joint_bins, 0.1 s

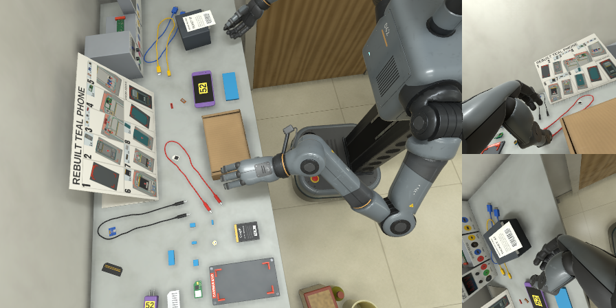R joints 60 106 -81 115 -93 16 -10, 568 -314 951, 86 50 -13, 4 -31 -95, 19, tips 16 29 124, 25 65 124, 6 65 124, -14 65 121. L joints 6 44 -8 133 11 -70 56, 577 269 1004, 47 -14 -87, -87 -26 -42, 52, tips 17 -12 123, 27 -81 125, 6 -81 124, -16 -81 121. Torso joints 604. Base. Camera 574 501 1792, 2 -34 -94, -100 6 -4

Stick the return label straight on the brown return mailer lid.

124 130 125 125 147 120 120 52 128 128 128 128 128 128 128 128 128 128 128 128 128 128 128 128 128 128 128 138 128 128 128 128 128 128 128 128 128 128 128 128 128 128 128 128
